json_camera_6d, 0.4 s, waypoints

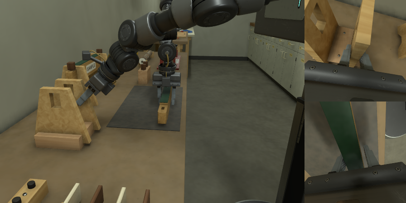R 59 0 1041, 0 94 35, 99 4 -13, 44. L -230 -5 824, -70 63 34, 13 -35 93, 23. Camera 395, 0 -94 -35
{"right": {"position": [0.059, 0.000, 1.041], "rotation": [0.133, -0.348, 0.928, 0.991, 0.044, -0.125], "gripper": 0.044}, "left": {"position": [-0.230, -0.005, 0.824], "rotation": [-0.703, -0.693, -0.158, 0.132, -0.347, 0.929], "gripper": 0.023}}

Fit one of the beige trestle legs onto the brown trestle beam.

{"right": {"position": [0.059, -0.004, 1.040], "rotation": [0.133, -0.348, 0.928, 0.991, 0.043, -0.126], "gripper": 0.000}, "left": {"position": [-0.230, -0.008, 0.823], "rotation": [-0.703, -0.692, -0.163, 0.132, -0.353, 0.926], "gripper": 0.000}}
